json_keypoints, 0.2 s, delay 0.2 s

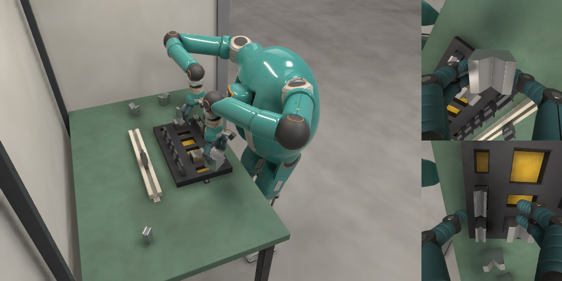R 304 -109 92, 3 0 -100, 100 10 3, 69, tips 0 -44 145, 12 43 147, -12 42 147. L 348 213 143, 0 1 -100, 81 59 0, 51, tips 0 34 145, 12 -34 147, -12 -34 147. Base. Camera 689 1041 926, -29 -73 -62, -93 37 -1
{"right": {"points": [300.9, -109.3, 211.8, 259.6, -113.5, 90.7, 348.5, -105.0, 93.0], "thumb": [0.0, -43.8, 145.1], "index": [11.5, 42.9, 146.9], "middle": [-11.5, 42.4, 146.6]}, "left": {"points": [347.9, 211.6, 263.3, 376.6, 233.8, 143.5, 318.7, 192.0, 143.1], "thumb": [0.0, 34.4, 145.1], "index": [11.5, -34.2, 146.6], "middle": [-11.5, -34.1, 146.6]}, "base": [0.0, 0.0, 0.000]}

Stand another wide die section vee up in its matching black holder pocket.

{"right": {"points": [307.0, -175.3, 211.2, 264.8, -182.0, 90.4, 353.8, -169.7, 92.1], "thumb": [0.0, -44.0, 145.1], "index": [11.5, 42.7, 146.9]}, "left": {"points": [354.8, 111.8, 266.2, 380.9, 123.5, 146.3, 328.5, 102.3, 146.1], "thumb": [0.0, -0.3, 132.2], "index": [11.5, -6.3, 138.7], "middle": [-11.5, -6.2, 138.6]}, "base": [-0.1, 0.0, 0.000]}
